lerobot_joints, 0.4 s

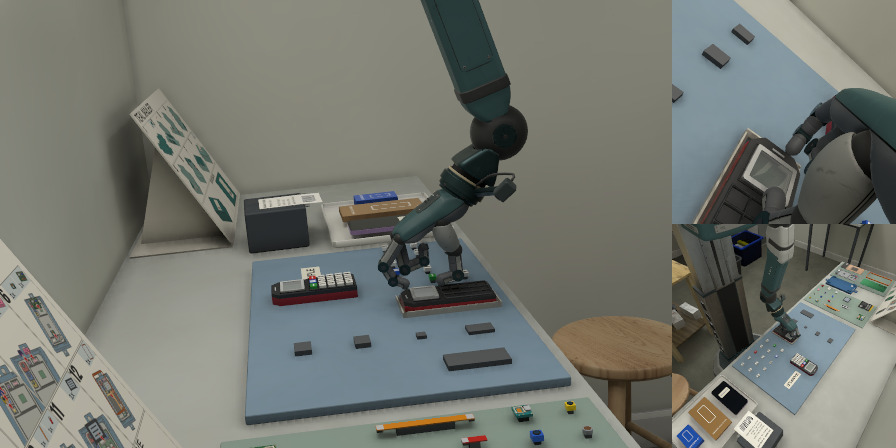R joints -6 91 107 -55 4, 439 55 836, 1 4 -100, 100 4 1, 21, tips 16 22 106, 17 73 108, 6 44 63. Torso joints 951. Camera 462 1191 1249, 8 -96 -26, -99 -5 -9
{"j1.pos": -5.7, "j2.pos": 91.0, "j3.pos": 106.8, "j4.pos": -55.5, "j5.pos": 4.0, "grip.pos": 22, "thumb_x.pos": 16.5, "thumb_y.pos": 22.3, "thumb_z.pos": 106.3, "index_x.pos": 17.0, "index_y.pos": 73.1, "index_z.pos": 108.2, "middle_x.pos": 6.3, "middle_y.pos": 44.4, "middle_z.pos": 62.9, "t1.pos": 950.8}

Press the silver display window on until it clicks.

{"j1.pos": -5.7, "j2.pos": 89.9, "j3.pos": 108.0, "j4.pos": -55.6, "j5.pos": 4.0, "grip.pos": 23, "thumb_x.pos": 16.1, "thumb_y.pos": 21.9, "thumb_z.pos": 106.4, "index_x.pos": 17.0, "index_y.pos": 72.1, "index_z.pos": 107.2, "middle_x.pos": 6.3, "middle_y.pos": 43.1, "middle_z.pos": 72.6, "t1.pos": 950.7}
